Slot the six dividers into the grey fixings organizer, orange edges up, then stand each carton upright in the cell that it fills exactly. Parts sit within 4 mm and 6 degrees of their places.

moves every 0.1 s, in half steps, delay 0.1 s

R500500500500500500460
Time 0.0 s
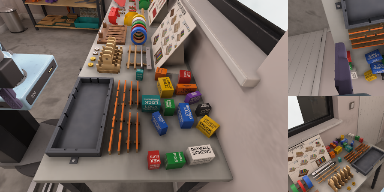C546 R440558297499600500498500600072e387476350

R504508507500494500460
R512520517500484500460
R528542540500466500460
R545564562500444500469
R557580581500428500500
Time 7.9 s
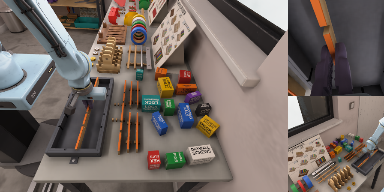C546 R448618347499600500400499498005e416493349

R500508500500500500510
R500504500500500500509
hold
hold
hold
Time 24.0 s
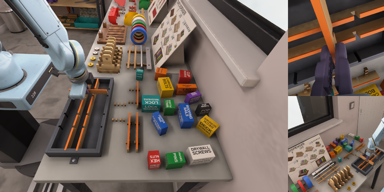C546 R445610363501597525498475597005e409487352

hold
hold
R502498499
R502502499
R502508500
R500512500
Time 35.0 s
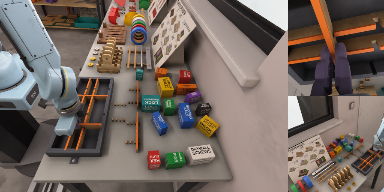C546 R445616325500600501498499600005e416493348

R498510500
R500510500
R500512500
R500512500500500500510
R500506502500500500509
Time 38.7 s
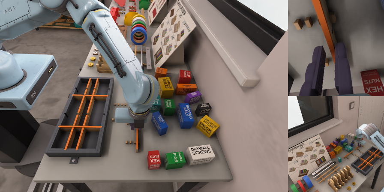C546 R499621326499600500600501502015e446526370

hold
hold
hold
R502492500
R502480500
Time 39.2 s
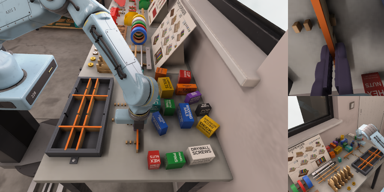C546 R499622326499600500600501502005e446527370

R500456500
R500434500500498498500e483464510
R494424501500494498500
R485430505500488498500
R463452510501470496500
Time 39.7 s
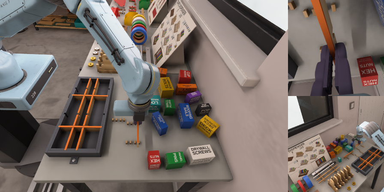C546 R498608326500600500600500504005e442519371

R441476515500448492500
R420492518502430490500
R407496521505420489500
R402498524507416489500
R399498527507414489500
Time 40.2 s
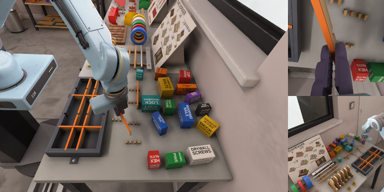C546 R481602330507600504584492554005e428499367

R399500527508414492500
R399500527512414495500
R406504523511422497500
R424510519511436497500
R450528513508458500500
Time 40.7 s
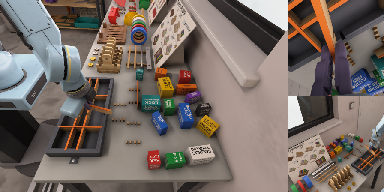C546 R453602336505598520519480596005e409486352

R472542506504476501500
R489538503
R498522501
R500510500
hold
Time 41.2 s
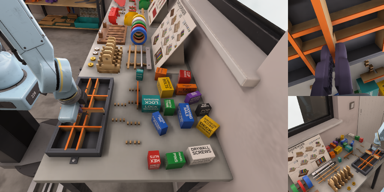C546 R445610338501597524498476597005e410489346

hold
hold
R500502500
R500506500
R500510500500498500500
R500512500
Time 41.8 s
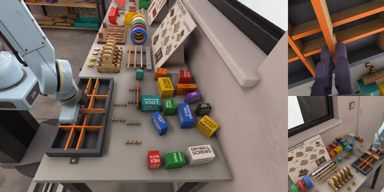C546 R445611338501597524498476597005e410490345

R500510500
R498506500
R496502499501500502500
R496500499
R498500500499500504500
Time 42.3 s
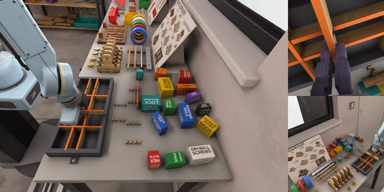C546 R445613338500597525497475597005e412491344

R499500498496500501500
R500502498492500500500
R502504499487500501500
R502504500484500500500
R502504500480500499500
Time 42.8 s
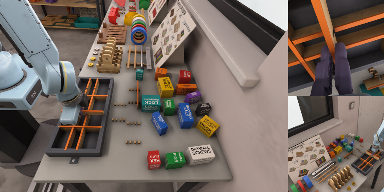C546 R445613338498598519498480598005e413491347

R501506502480500499500
R501508502480500499500
R501508502484500500500
R500510502
R500512500
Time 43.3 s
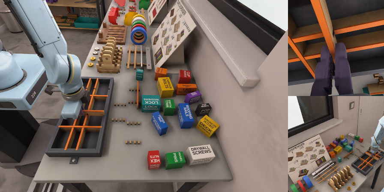C546 R445615339499600501498499600005e416490358

R500512500
R500510500
R500510500
R500512500
R500512500
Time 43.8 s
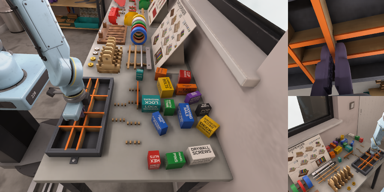C546 R445618339499600501498499600005e418492358

R498510500498500500510
R498506500498500500509
R500504500
hold
hold
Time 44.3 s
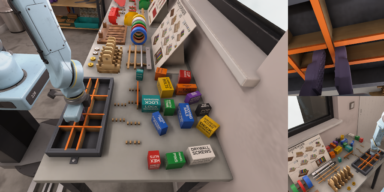C546 R445620339499600500498500600015e420494357

hold
R501482504
R501466506
R502464509500496500500
R508468508500492500500
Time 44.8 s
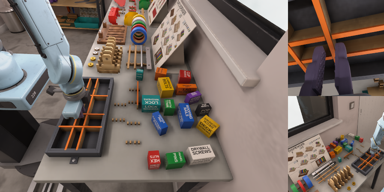C546 R445615340500600500497500600015e418491359

R523462516500476500500
R541456526500458500500
R564470542500436500500e504498528
R580486552500420500500
R587496558500414502500
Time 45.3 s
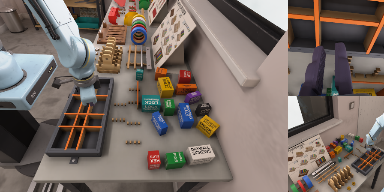C546 R456607347500600500458500591015e414487365

R587498556500412500500
R587500556500412500500
R587502556500412500500
R578508552500420500500
R568514543500432498500
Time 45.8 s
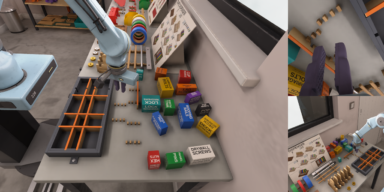C546 R480607363499600499404499530015e423495367

R548518530500452498500
R526518519500472500500
R510510509502488500500
R503504503
hold
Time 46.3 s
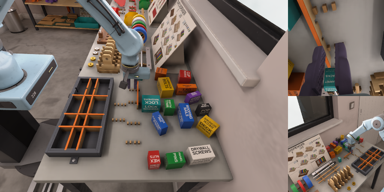C546 R489610369499600500400499497015e431503367

R500500500
R500500500
R508504500
R520512501
R529524499499500498500
R533534498
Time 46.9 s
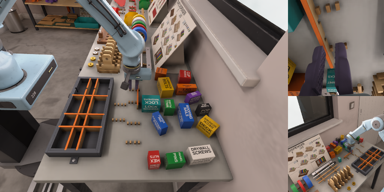C546 R491611370499600500400499498015e432505367

R523538499
R508538500
R500528500
R500518498500500500485
hold
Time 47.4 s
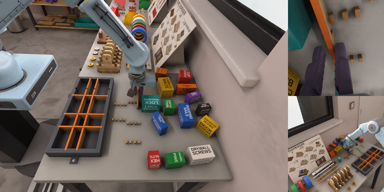C546 R496621370500600499400500498015e438512367

R500502500
hold
hold
R498492500
R498480501
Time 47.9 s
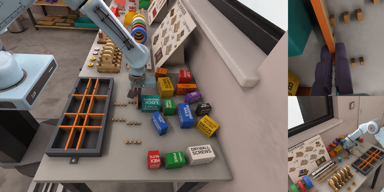C546 R496622369500600499400500498005e438513367

R498456501
R498436500
R494426501500504500500e469456511
R485428503501514502500
R464448504501532506500
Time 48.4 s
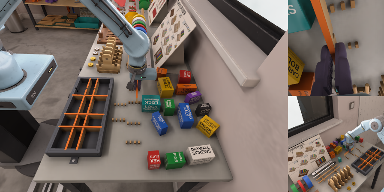C546 R495607370500600499400500501005e431503369

R442474502502550509500
R420492506506566510500
R405498508507580512500
R404500508509586513500
R403500510510586511500
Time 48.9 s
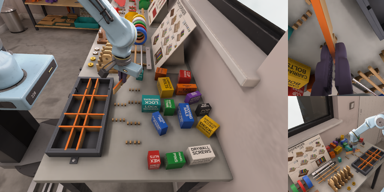C546 R478601370493600505413492549005e423494371

R403500510510584509500
R405500510513584507500
R416504507513578505500
R427512505512566503500
R452530505506544501500
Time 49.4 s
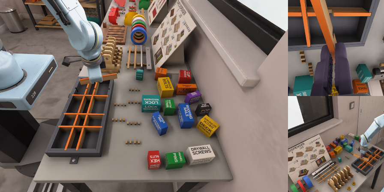C546 R452602372496598520476479595005e410484369

R475542502502524500500
R490536500e524518487
R498520500e516512494
R500510500e509506498
Re502502499
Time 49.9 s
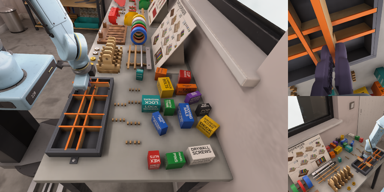C546 R444610373500597524497476597005e412485366

hold
hold
hold
R500504500502500499500
R502508500
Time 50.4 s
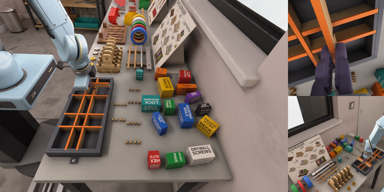C546 R445610373501597524497476597005e412486365

R502512500
R500512502
hold
R496502499500500502500
hold
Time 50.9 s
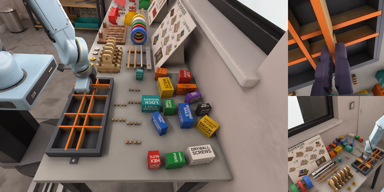C546 R445613373501597525497475597005e414487363

R498502500500500502500
hold
R500502498498500501500
R502502499489500502500
R502502500484500500500
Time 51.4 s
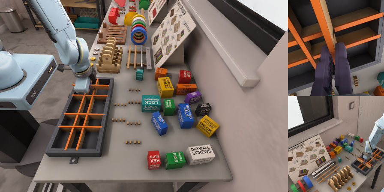C546 R444613373499597523498477597005e414488364

R501504502482500500500
R501506502480500499500
R501506504480500499500
R501506504482500500500
R501508502488500499500
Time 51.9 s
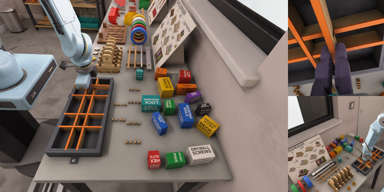C546 R444614373500600505498495600005e415487379

R501512502494500501500
R502514500
R502514500
R500512500
R500512500
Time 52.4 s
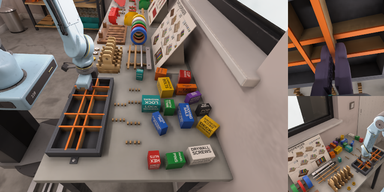C546 R444617374499600500498500600005e418490384

R500512502
R500512502
R500510500502500500510
R500504500500500500509
R500500502500500500500
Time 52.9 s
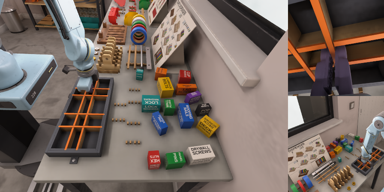C546 R444620373499600501498499600008e420492382

R500500502
hold
hold
hold
R501484504
R501466506
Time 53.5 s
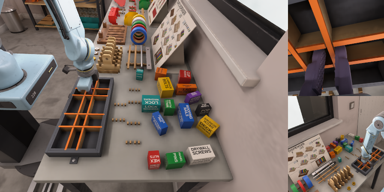C546 R444620374499600501498499600015e420492382

R499464506
R501466502500498500540
R510452500500492502540
R524438504499482504540
R550452508498458508540
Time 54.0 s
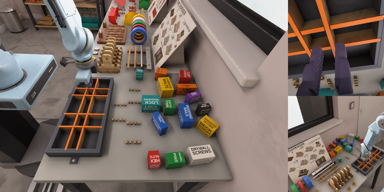C546 R445610375499600500495500600023e412485386

R578476510497436514537e529522517
R602494514493418519500e555544519
R616500515489406518500e565556520
R620500513486402515500
R620500513483404512500
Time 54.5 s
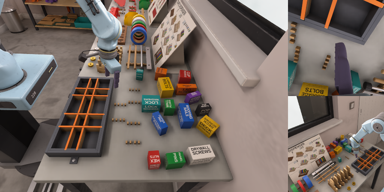C546 R467603378488599491437500578072e419492392

R622500513481404510500
R628500514478400507500
R628500514477402501500
R628500516478402497500
R630498517479402493500
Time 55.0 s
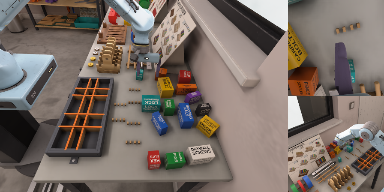C546 R502602382501594465400499496072e434509397

R631498519480402489500
R633498522483402486500
R629500521486404482500
R620508523490410481500
R605516523494420482500
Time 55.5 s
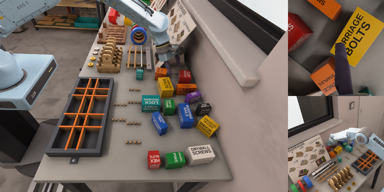C546 R537602389543585469444499417072e443523393

R576520518497444485500
R544520513498466489500
R519512509501484494500
R506506501
hold
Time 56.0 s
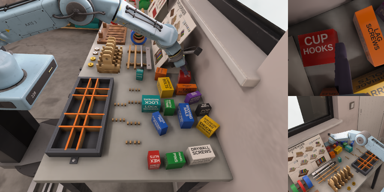C546 R555607393560579490486499401072e449536383

hold
hold
hold
R500510502
R500520502
R500532502498500501500
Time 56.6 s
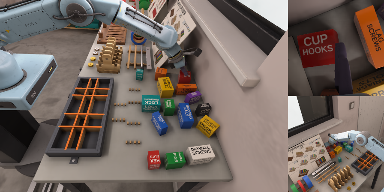C546 R555608394561579491486500401072e450536383

R500536502
R499532504500500500500
R501522502500500500475
R500512502500500500500
hold
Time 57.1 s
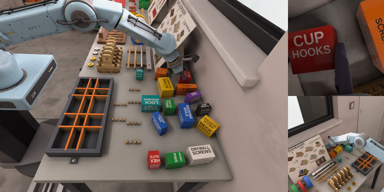C546 R555616394560579490486499401062e451541385

hold
R500498500
R500490500
R500476500
R495450497500506500500
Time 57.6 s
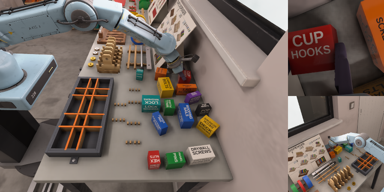C546 R555615394560579490486498401061e451541385

R485430492502512500500
R464422487502530499500
R443428480500552500500
R418450482500574500500
R401474482500588500500e459456595
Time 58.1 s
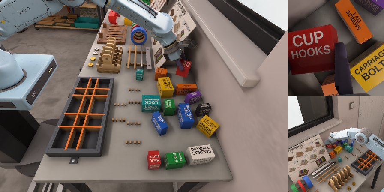C546 R545597390555579473457499410061e444525390

R392490486500596500500
R389496492500598500500
R386500493500596502500
R384500495500598502500
R383502499500600500500
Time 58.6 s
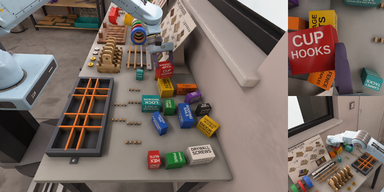C546 R515595386514579441403500478061e435518410

R384502503498600501500
R384500505500600502500
R387500508500598502500
R387500508500596502500
R390502511500596502500e486472490
